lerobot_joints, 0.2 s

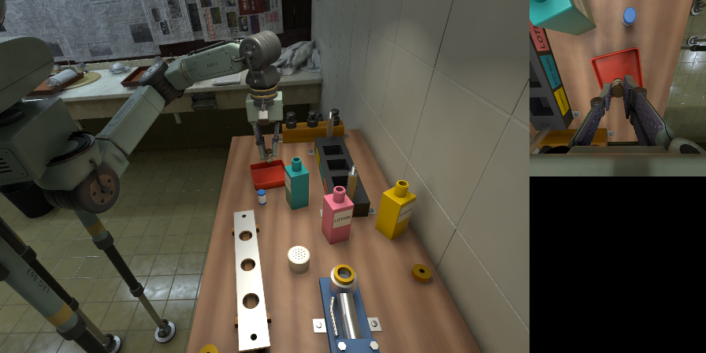R joints -64 107 69 105 -113 -105 -123, 664 65 93, 0 0 -100, -97 23 0, 18. Torso joints 577. Camera 570 -562 482, 10 79 -60, 98 -18 -8
{"j1.pos": -64.4, "j2.pos": 107.2, "j3.pos": 69.0, "j4.pos": 104.6, "j5.pos": -112.7, "j6.pos": -104.8, "j7.pos": -123.4, "grip.pos": 15, "t1.pos": 577.0}

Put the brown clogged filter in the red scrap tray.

{"j1.pos": -64.8, "j2.pos": 105.9, "j3.pos": 70.4, "j4.pos": 106.2, "j5.pos": -111.3, "j6.pos": -103.4, "j7.pos": -123.7, "grip.pos": 12, "t1.pos": 577.2}
